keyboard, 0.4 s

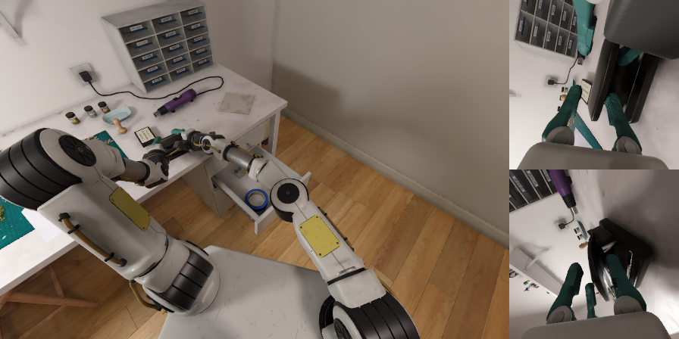R -285 548 568, -81 32 50, 21 94 -27, 35. L -340 549 525, -26 33 91, 21 94 -28, 35. Camera 958, 0 80 61, 100 0 0

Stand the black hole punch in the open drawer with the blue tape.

R> x35 L> x35
